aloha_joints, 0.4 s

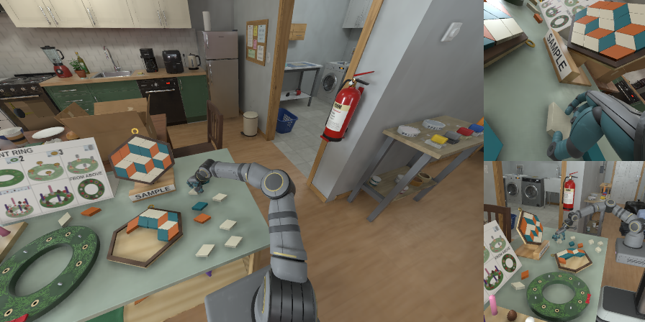R joints 32 66 65 80 -63 35 4, 615 135 814, 0 0 -100, 81 59 0, 21, tips 13 16 91, 14 61 91, 6 36 59. Torso joints 465. Base. Camera 20 126 1449, 72 -29 -63, -38 -93 0
[0.554, 1.147, 1.139, 1.402, -1.091, 0.615, 0.062, 0.26, 0.013, 0.016, 0.091, 0.014, 0.061, 0.091, 0.006, 0.036, 0.059, 0.465, 0.000, 0.000, 0.000]

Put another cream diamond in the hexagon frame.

[0.498, 0.992, 1.146, 1.493, -1.086, 0.624, 0.262, 0.07, 0.013, 0.019, 0.090, 0.015, 0.056, 0.090, 0.006, 0.036, 0.056, 0.465, 0.000, 0.000, 0.000]
